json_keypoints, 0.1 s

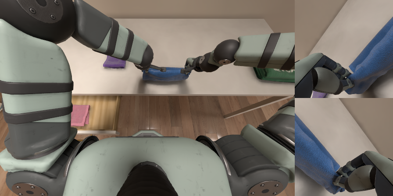R 486 -217 920, 0 1 -100, 100 0 0, 0, tips 14 31 105, 18 44 106, 3 42 106, -10 38 103. L 493 2 921, -1 0 -100, -100 1 1, 0, tips 12 -32 105, 18 -45 106, 3 -41 106, -11 -38 102. Base. Head 0 66. Camera 114 -1 1397, 41 0 -91, 0 -100 0
{"right": {"points": [486.0, -218.1, 1039.7, 475.8, -217.1, 919.7, 495.8, -217.2, 919.7], "thumb": [13.6, 31.5, 105.2], "index": [18.3, 43.8, 106.0], "middle": [2.8, 41.6, 106.4], "ring": [-10.2, 38.4, 102.5]}, "left": {"points": [494.4, 1.8, 1040.7, 482.6, 2.4, 920.9, 502.6, 2.1, 920.6], "thumb": [12.1, -31.7, 105.1], "index": [18.2, -45.1, 106.4], "middle": [2.9, -40.5, 106.4], "ring": [-10.6, -38.2, 102.0]}, "base": [0.0, 0.0, 0.000], "head": [-0.001, 1.150]}

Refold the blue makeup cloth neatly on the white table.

{"right": {"points": [486.1, -220.4, 1025.9, 475.7, -219.0, 905.9, 495.6, -219.5, 905.8], "thumb": [17.6, 67.3, 84.8], "index": [15.9, 22.2, 95.4], "middle": [4.4, 30.6, 99.6], "ring": [-10.2, 38.6, 102.5]}, "left": {"points": [496.1, 0.7, 1026.8, 485.2, 1.5, 906.9, 505.2, 0.8, 906.7], "thumb": [17.1, -66.9, 85.4], "index": [15.4, -21.4, 94.2], "middle": [4.8, -29.0, 99.7], "ring": [-10.5, -38.1, 101.8]}, "base": [0.0, 0.2, 0.000]}
